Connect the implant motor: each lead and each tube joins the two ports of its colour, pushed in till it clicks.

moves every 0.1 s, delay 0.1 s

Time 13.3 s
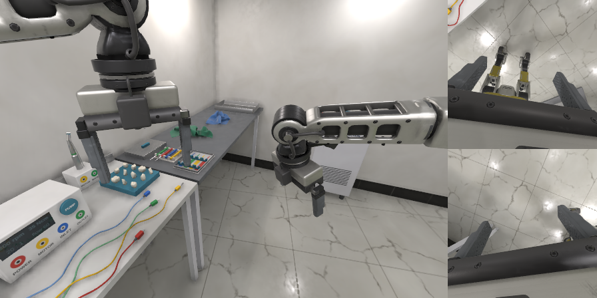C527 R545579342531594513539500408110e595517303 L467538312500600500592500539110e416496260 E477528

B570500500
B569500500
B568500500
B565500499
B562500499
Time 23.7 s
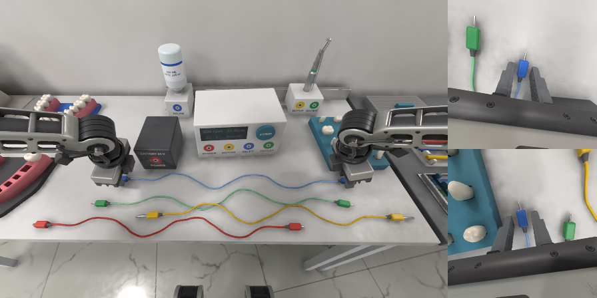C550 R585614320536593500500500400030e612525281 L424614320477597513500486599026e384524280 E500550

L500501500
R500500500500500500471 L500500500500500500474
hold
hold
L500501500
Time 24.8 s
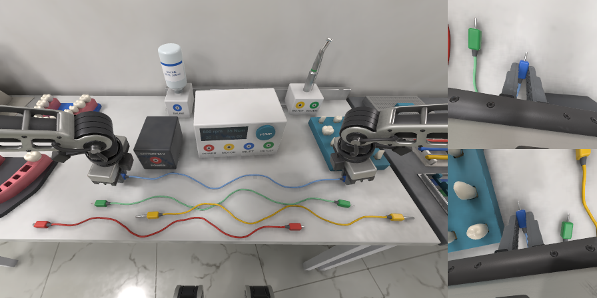C550 R585611320536593501503500400014e612524280 L424610320478597514504486599014e383523279 E500550

R497469501500486500500 L508464499499515501500e496482493
R494471502500484500500 L515467499499517502500
R488474503500483500500 L526473499499518502500
R481477503500483500500 L535479500498518501500
R475480503499483500500 L539483501498518501500
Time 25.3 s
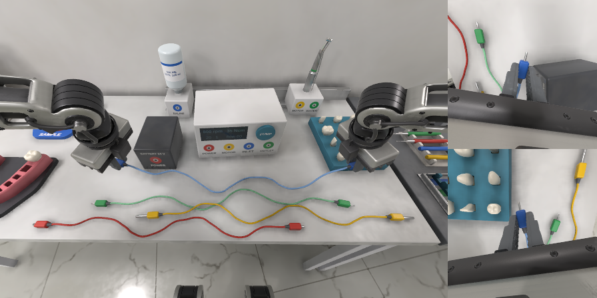C550 R580595321534593511531500405014e616518275 L433592320481596519534488593014e382515277 E500550

R471483503499483500500 L540484502499518501500
R470483503500483500500 L539484504499518501500e526487522
R471483503500484500500 L536485507499518501500e525487519
R470483503500484500500 L528486516499518501500
R470483503500483500500 L518486527499518501500
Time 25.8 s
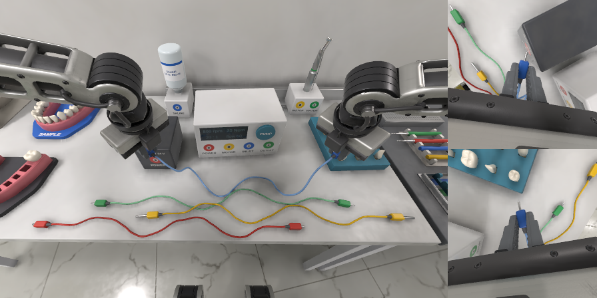C550 R565585323529593521559499419014e611514280 L454583322485596522564492576014e395508289 E500550

R470485503500483500500 L510489536498518501500
R470489503500483501500 L506492541499518501500
R471496503500483501500 L503494543499518501500
R472505503500483500500 L502495544499518501500
R472513503500483500500e485501515 L502496544499518501500
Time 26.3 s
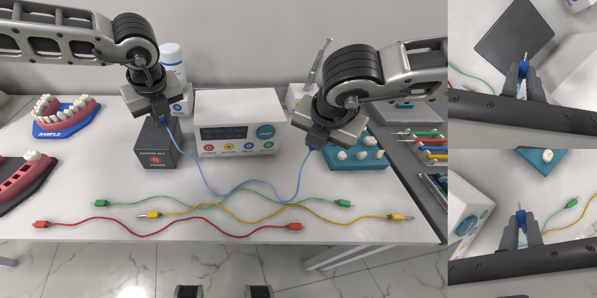C550 R548580324521593529582499443014e604510287 L458578343491597523586496551014e402508294 E500550

R471518503500483501500 L502497543499518501500
R472520502500483501500 L501499541500518501500
R472521502500483500500 L499504539500518501500
R472521502500483500500 L496513535499518501500
R472520502500483500500 L494523529499517502500
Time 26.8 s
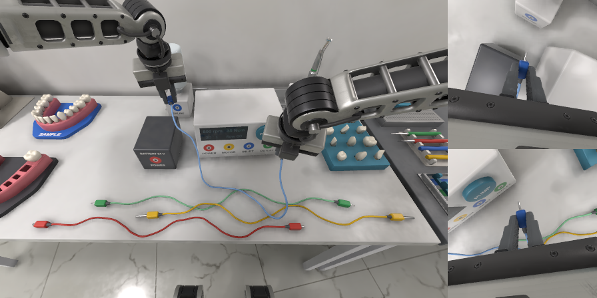C550 R533590325511593534596499472014e595513295 L458579366498597523598498519014e410512300 E500550

R472520502500483501500 L493532521500514501500
R473520502500484501500 L494537514500509501500
R476519504501486500500 L496538507500505501500
R481516507501488500500 L498536503
R487512508500492500500 L499528502501500500500
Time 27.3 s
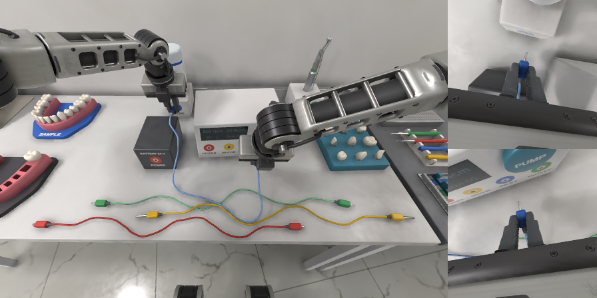C550 R518601327500593536600499502014e585520302 L456596374500598522600500501014e417524304 E500550

R493508507500496500500 L499521500
L500510499
R500500501 L500503499
hold
hold
